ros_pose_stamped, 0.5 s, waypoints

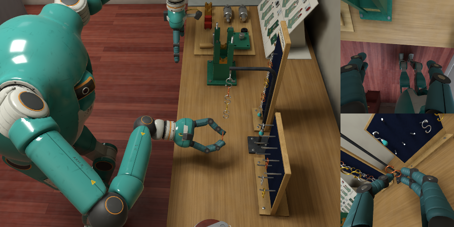R 577 -121 116, 97 6 -25, -13 -72 -68, 14, tips 0 -16 145, 12 16 147, -12 15 147. L 434 200 229, 0 0 -100, 0 -100 0, 126, tips 0 75 145, 12 -74 147, -12 -74 147. Base. Camera 514 -759 940, -9 66 -74, 100 7 -6
right_pose: {position: {x: 0.5772, y: -0.1213, z: 0.1163}, orientation: {x: -0.741, y: 0.277, z: -0.559, w: 0.247}}
right_gripper: {position: 0.0140}
right_thumb: {thumb_x: 0.0000, thumb_y: -0.0156, thumb_z: 0.1454}
right_index: {index_x: 0.0115, index_y: 0.0158, index_z: 0.1468}
right_middle: {middle_x: -0.0115, middle_y: 0.0153, middle_z: 0.1467}
left_pose: {position: {x: 0.4340, y: 0.2003, z: 0.2287}, orientation: {x: -1.000, y: 0.000, z: 0.000, w: 0.000}}
left_gripper: {position: 0.1261}
left_thumb: {thumb_x: 0.0000, thumb_y: 0.0751, thumb_z: 0.1454}
left_index: {index_x: 0.0115, index_y: -0.0741, index_z: 0.1465}
left_middle: {middle_x: -0.0115, middle_y: -0.0741, middle_z: 0.1465}
base: {forward: 0.0000, left: 0.0000, turn_left: 0.000}

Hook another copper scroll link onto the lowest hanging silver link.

right_pose: {position: {x: 0.5574, y: -0.0604, z: 0.1223}, orientation: {x: -0.741, y: 0.277, z: -0.560, w: 0.247}}
right_gripper: {position: 0.0122}
right_thumb: {thumb_x: 0.0000, thumb_y: -0.0138, thumb_z: 0.1458}
right_index: {index_x: 0.0115, index_y: 0.0138, index_z: 0.1464}
right_middle: {middle_x: -0.0115, middle_y: 0.0160, middle_z: 0.1467}
left_pose: {position: {x: 0.4341, y: 0.2004, z: 0.2287}, orientation: {x: -1.000, y: 0.000, z: 0.000, w: 0.000}}
base: {forward: 0.0002, left: -0.0001, turn_left: 0.000}
